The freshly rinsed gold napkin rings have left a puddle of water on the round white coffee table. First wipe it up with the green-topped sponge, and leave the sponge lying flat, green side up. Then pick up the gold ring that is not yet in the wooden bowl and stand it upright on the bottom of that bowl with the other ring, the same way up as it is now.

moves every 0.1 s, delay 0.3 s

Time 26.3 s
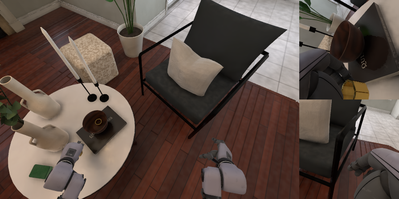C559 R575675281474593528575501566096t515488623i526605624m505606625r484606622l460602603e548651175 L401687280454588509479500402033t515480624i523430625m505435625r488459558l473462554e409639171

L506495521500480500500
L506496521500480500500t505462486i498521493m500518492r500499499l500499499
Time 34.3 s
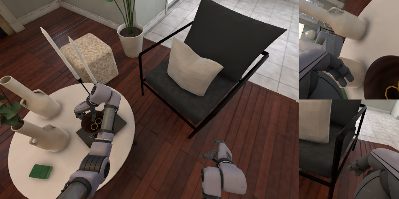C559 R574675281474592528575502566096t515488623i526605624m505606625r484606622l460602603e548651175 L413670321487588454597500474050t515486624i523421625m505421625r489460566l473463560e448638257

hold
hold
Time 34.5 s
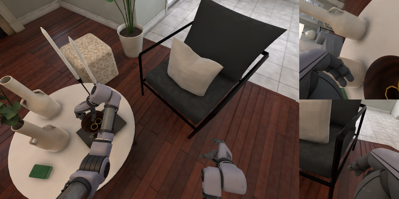C559 R575675281474592528575502566096t515488623i526605624m505606625r484606622l460602603e548651175 L413670321487588454597500474050t515486624i523421625m505421625r489460566l473463560e448638257

hold
hold
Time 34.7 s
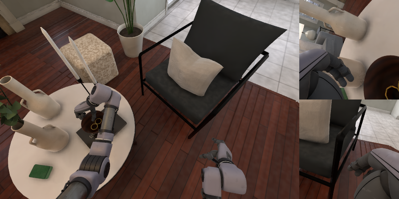C559 R575675281474592528575502566096t515488623i526605624m505606625r484606622l460602603e548651175 L413670321487588454597500474050t515486624i523421625m505421625r489460566l473463560e448638257

done
